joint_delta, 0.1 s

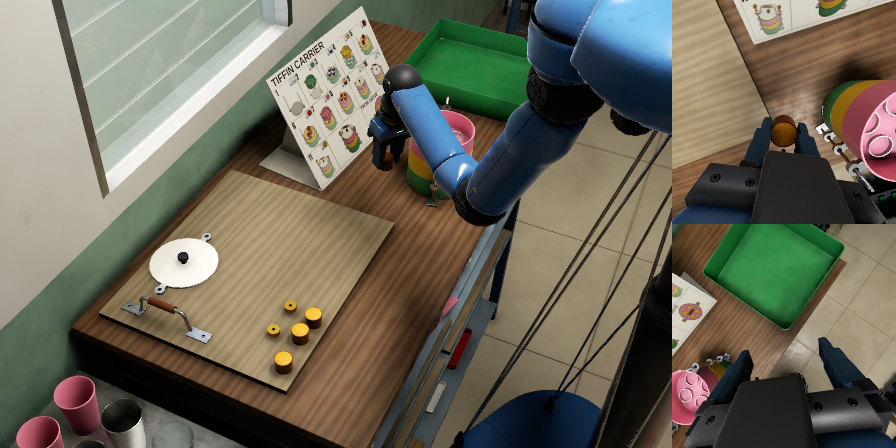R joints 20 18 115 0 -108 0, 548 -386 1149, 40 -15 -91, -34 -94 0, 94. L joints -13 18 91 -1 -99 5, 563 108 1007, 17 -1 -99, -13 -99 -1, 35. Torso joints 831. Base. Camera -475 1077 2122, 57 -46 -68, -62 -78 0

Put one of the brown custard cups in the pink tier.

R500500500500500500500 L454545475496476549496 B500500500
